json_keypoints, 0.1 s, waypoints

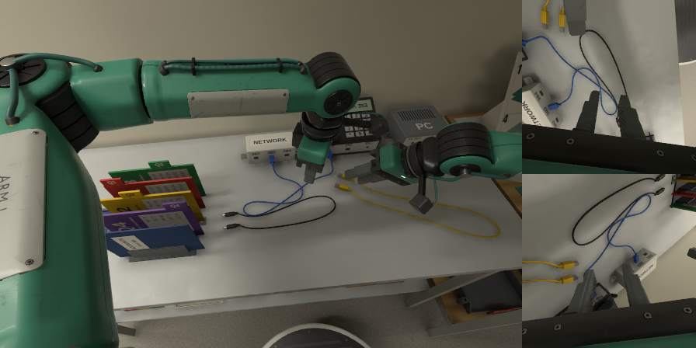R 508 -93 149, 34 56 -76, 0 81 59, 36. L 495 21 206, 0 1 -100, -89 45 0, 26. Base. Camera 178 134 643, 59 -1 -80, -8 -100 -5
{"right": {"points": [467.6, -160.0, 240.2, 508.4, -115.6, 132.8, 508.4, -70.7, 165.8]}, "left": {"points": [494.8, 20.0, 325.8, 474.3, 31.3, 205.9, 515.2, 10.7, 205.7]}, "base": [0.0, 0.0, 0.000]}

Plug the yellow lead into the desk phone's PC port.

{"right": {"points": [431.3, -215.7, 230.0, 471.8, -156.8, 129.7, 471.9, -116.9, 168.7]}, "left": {"points": [543.9, -40.2, 278.4, 524.2, -30.5, 158.2, 564.9, -51.5, 158.6]}, "base": [0.0, -0.1, 0.000]}
